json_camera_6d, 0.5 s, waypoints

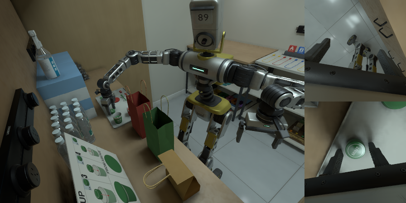R -283 61 1089, 9 81 57, 22 -58 78, 60. L 396 154 594, 9 81 57, -95 -12 31, 110. Base. Camera 1574, -9 -81 -57
{"right": {"position": [-0.283, 0.061, 1.089], "rotation": [-0.970, -0.054, 0.238, 0.224, -0.578, 0.784], "gripper": 0.060}, "left": {"position": [0.396, 0.154, 0.594], "rotation": [-0.315, 0.569, -0.760, -0.945, -0.115, 0.305], "gripper": 0.110}, "base": [0.000, 0.000, 0.000]}

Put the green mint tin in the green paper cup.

{"right": {"position": [-0.283, 0.061, 1.089], "rotation": [-0.970, -0.054, 0.237, 0.224, -0.577, 0.785], "gripper": 0.038}, "left": {"position": [0.395, 0.154, 0.594], "rotation": [-0.312, 0.570, -0.760, -0.946, -0.115, 0.302], "gripper": 0.110}, "base": [0.000, 0.000, 0.001]}
